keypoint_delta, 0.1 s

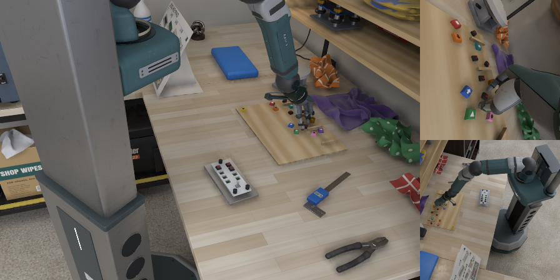R 355 735 1108, 23 96 -17, 60 0 80, 17, tips 15 24 125, 15 69 126, 6 44 74. Base. Camera 761, 1 59 81, 100 -2 0

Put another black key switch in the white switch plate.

R500500500505500506495500493t500506500i500494500m500499499 B500500500
